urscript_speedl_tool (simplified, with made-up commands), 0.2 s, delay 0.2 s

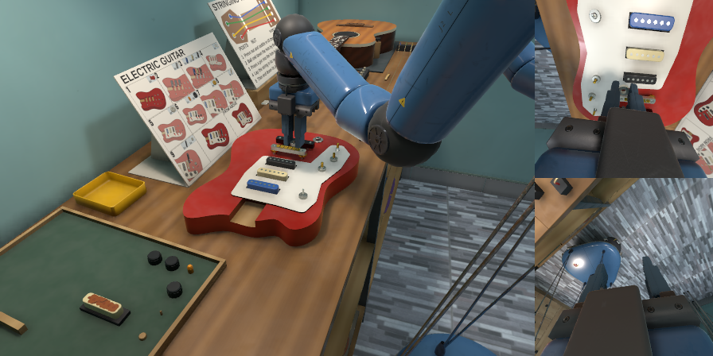R 477 414 961, 0 100 0, 75 0 67, 60. L 42 400 756, 0 100 -1, -87 0 49, 17. Base. Camera 529, -2 55 83, 100 4 0

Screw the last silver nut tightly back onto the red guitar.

right: speedl(in_tool([0.000, 0.000, 0.000, 0.00, 0.00, 0.00]), a=5)
right: rq_move(92)
left: speedl(in_tool([-0.186, -0.148, 0.007, 0.01, -0.01, -0.78]), a=5)
left: rq_move(255)
set_base([0.000, 0.000, 0.00])
